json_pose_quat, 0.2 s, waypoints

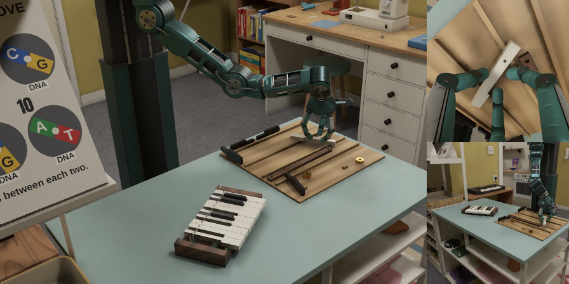R 482 349 47, -6 -3 -100, 46 -89 0, 32, tips 0 -24 152, 21 12 152, -21 12 153. Base. Camera 1498 -779 836, -73 50 -47, 59 80 -6
{"arm": {"position": [0.482, 0.349, 0.047], "rotation": [0.010, 0.972, 0.234, -0.032], "gripper": 0.032, "thumb": [0.000, -0.024, 0.152], "index": [0.021, 0.012, 0.152], "middle": [-0.021, 0.012, 0.153]}, "base": [0.000, 0.000, 0.000]}

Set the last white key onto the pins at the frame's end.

{"arm": {"position": [0.482, 0.349, 0.040], "rotation": [0.010, 0.972, 0.234, -0.031], "middle": [-0.022, 0.013, 0.152]}}
